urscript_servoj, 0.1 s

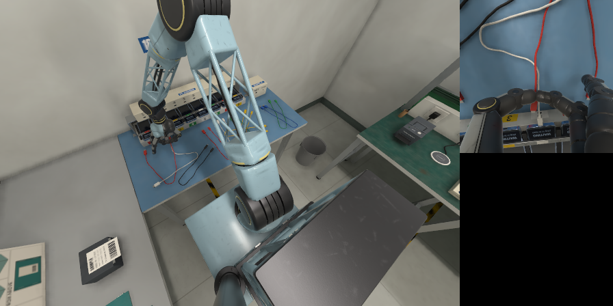R joints 8 38 24 114 -23 33 -46, 647 127 867, 0 3 -100, 22 98 3, 0, tips 0 -12 159, 30 95 177, 0 7 161, -30 94 176. Torso joints 494. Base. Camera -3 164 1631, 44 -31 -85, -57 -82 0
servoj([0.1312, 0.6582, 0.4110, 1.9838, -0.4015, 0.5704, -0.8079])
rq_move(255)
set_thumb([0.000, -0.012, 0.159])
set_index([0.030, 0.095, 0.177])
set_middle([0.000, 0.007, 0.161])
set_ring([-0.030, 0.094, 0.176])
set_torso([0.494])
set_base([0.000, 0.000, 0.0000])

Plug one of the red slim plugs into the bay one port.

servoj([0.1570, 0.7239, 0.5166, 1.9084, -0.3904, 0.6253, -0.9539])
set_thumb([0.000, 0.004, 0.148])
set_index([0.030, 0.094, 0.177])
set_middle([0.000, -0.017, 0.144])
set_base([0.000, 0.000, 0.0003])
